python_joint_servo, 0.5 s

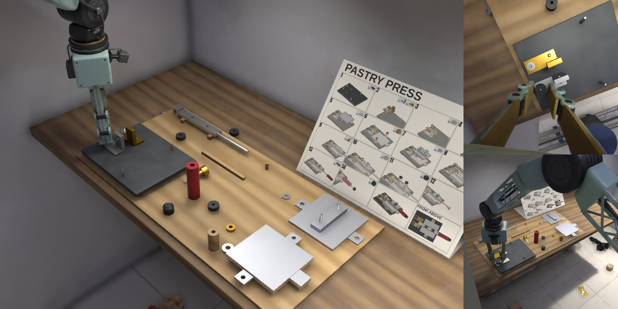R joints -11 56 78 0 45 42, 946 177 69, 0 0 -100, -52 -85 -1, 34. Torso joints 153. Base. Camera 382 -864 844, 56 57 -60, 71 -70 0
arm.servo_j([-0.190, 0.981, 1.368, 0.004, 0.788, 0.734])
arm.gripper.move(0.034)
torso.move(0.153)
base.move(0.000, 0.000, 0.000)

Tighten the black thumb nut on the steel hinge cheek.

arm.servo_j([-0.189, 0.982, 1.367, 0.007, 0.789, 0.453])
arm.gripper.move(0.000)
